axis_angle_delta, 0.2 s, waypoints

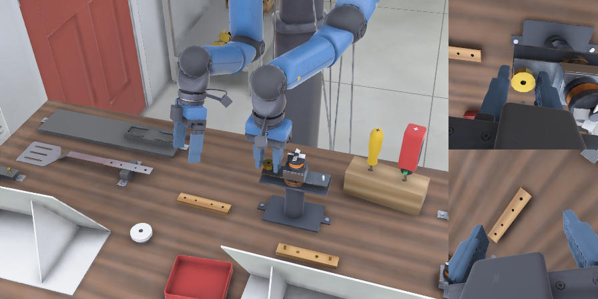R 381 -418 132, 31 -21 -93, -92 -30 -24, 94. L 493 -234 151, 0 0 -100, 54 84 0, 34. Base. Camera 1454 -437 1009, -77 8 -64, 15 99 -5

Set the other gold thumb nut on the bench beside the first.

right position: 0.0 0.0 0.0
left position: 0.0 0.0 0.0; rotation: 0.06 0.07 1.00 0.1; gripper: 2.1
base: 0.0 0.0 0.0
